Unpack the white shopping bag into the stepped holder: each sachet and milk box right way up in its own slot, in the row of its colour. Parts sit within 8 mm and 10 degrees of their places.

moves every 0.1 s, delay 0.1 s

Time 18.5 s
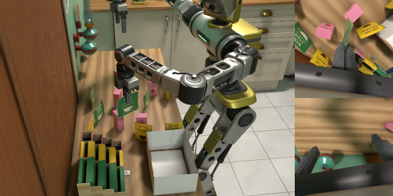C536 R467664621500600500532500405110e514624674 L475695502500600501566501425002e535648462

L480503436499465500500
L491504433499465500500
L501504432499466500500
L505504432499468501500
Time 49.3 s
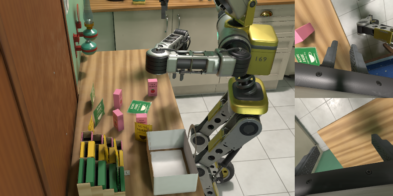C536 R534664666500600500481500402110e601625689 L543708573500600499585500447027e513647508

R500500500 B436503448
B438503450
B442503453
B448503458
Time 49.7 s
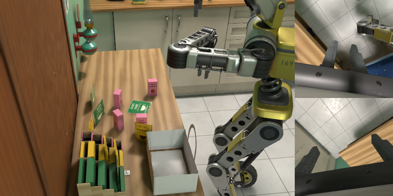C536 R578664670500600500466500406110e647625681 L573708576499600499575500434027e533647517

B455502464
B463501471
L499501500 B473500478
B483500485
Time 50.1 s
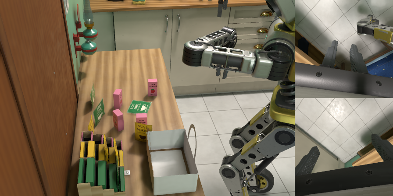C536 R605664668500600500457500410110e675625673 L591708575499600500569500427027e545647520

R497501500
L499500499
R498500500
L500500500
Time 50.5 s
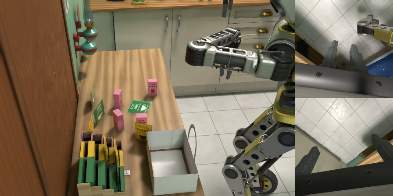C536 R607664668500600500456500410110e677625672 L592708575500600500568500427027e546647520

hold
hold
hold
L497488499500496500509
L491477498500491500500
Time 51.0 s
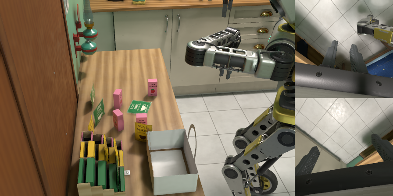C536 R607664668500600500456500410110e677625672 L592708575500600499569500427027e546646520

L474477494500484500500
L456484490500476500500
L447498488500470500500
L445511488500466500500
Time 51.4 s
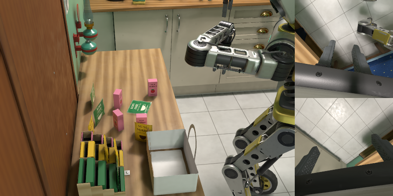C536 R607664668500600500456500410110e677625672 L578699572500600500587500451036e545643506

L446519488500464500500
L449521488500464500500
L452520489500464501500
L454520490500464501500
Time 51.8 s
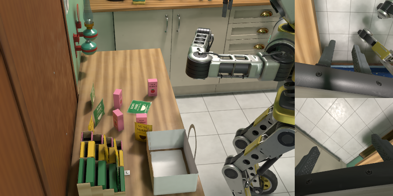C536 R607664668500600500456500410110e677625672 L555708567501600500600499504036e545648495

L454520490500465501500e501507491
L453520489500465500500e501506493
L451520489500464500500
L450521489500464501500
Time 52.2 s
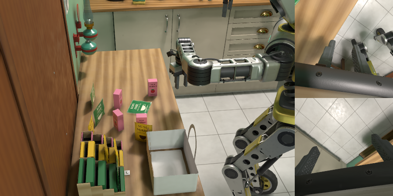C536 R607664668500600500456500410110e677625672 L534717562501600500583499556036e545652492

L448521489500465501500
L446522488500467501500
L446523489501471501500
L449522490500476501500
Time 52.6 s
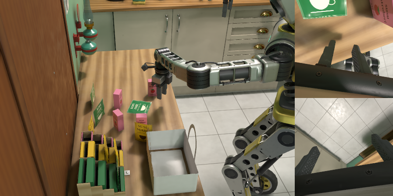C536 R607664668500600500456500410110e677625672 L510726556501600500543500590036e545658496

L459517492500485501500
L471512495500494501500
L485506498500498501500
hold
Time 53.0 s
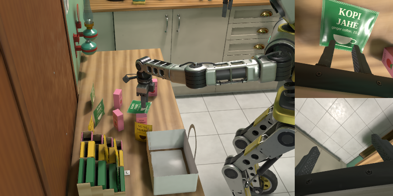C536 R607664668500600500456500410110e677625672 L494733552500600500524500597036e545662505

hold
hold
hold
hold
hold
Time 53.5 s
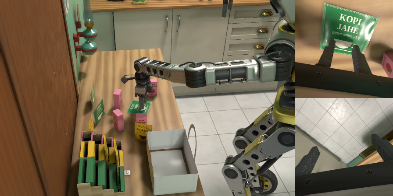C536 R607664668500600500456500410110e677625672 L494733553500600500524500597036e545662505

L499500501
hold
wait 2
L500501500
L500503500
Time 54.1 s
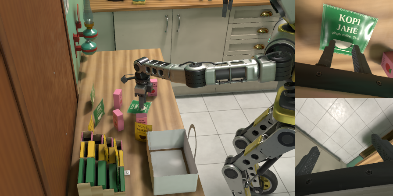C536 R607664668500600500456500410110e677625672 L493733553500600500524500597036e545662505

L500505500
L500506500
L500506500
L500505500
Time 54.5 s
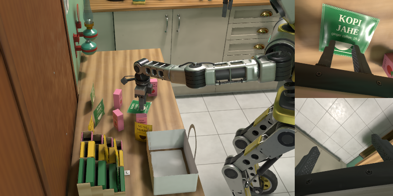C536 R607664668500600500456500410110e677625672 L493736553500600500524500597036e545663506

L500505500
L500506500
L500506500
L500506500
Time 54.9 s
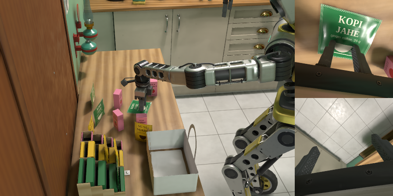C536 R607664668500600500456500410110e677625672 L493738553500600500524500597036e546664507

L500500500
hold
hold
hold
